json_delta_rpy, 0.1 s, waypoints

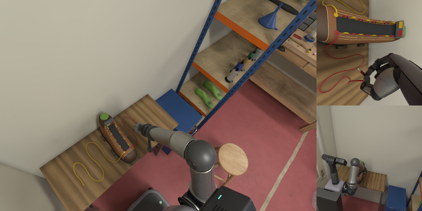R 477 -213 161, 5 -48 -87, 89 42 -18, 0, tips 14 32 90, 16 45 92, 5 37 55, -9 35 49. Base. Camera 251 88 1043, 27 -46 -84, -68 -71 17

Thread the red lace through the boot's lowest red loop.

{"arm": {"position": {"x": -11.1, "y": 54.5, "z": 3.7}, "rotation": {"roll": 6.7, "pitch": -14.3, "yaw": -24.3}, "thumb": {"thumb_x": 1.0, "thumb_y": 4.4, "thumb_z": -1.8}, "index": {"index_x": 0.6, "index_y": -4.0, "index_z": -2.0}, "middle": {"middle_x": 0.0, "middle_y": 0.0, "middle_z": 0.3}, "ring": {"ring_x": 0.0, "ring_y": 0.0, "ring_z": -0.1}}, "base": {"forward": 0.1, "left": 0.0, "turn_left": 0.0}}
